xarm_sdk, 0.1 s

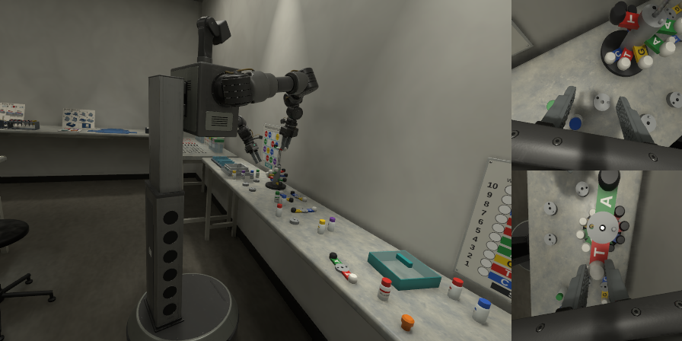R 581 25 265, -2 20 -98, 99 14 0, 24. L 557 241 136, 33 -44 -83, -81 -59 -1, 58. Base. Camera -413 -1085 467, 57 79 -24, 82 -56 9
right.set_servo_cartesian([581.1, 25.4, 264.5, 179.8, -11.5, 98.1])
right.set_gripper_position(183)
left.set_servo_cartesian([556.8, 241.2, 135.6, -179.6, -33.4, -54.4])
left.set_gripper_position(452)
base.move(0.0, 0.0, 0.0)

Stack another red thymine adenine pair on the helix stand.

right.set_servo_cartesian([580.7, 24.8, 252.3, 179.8, -11.5, 98.1])
right.set_gripper_position(108)
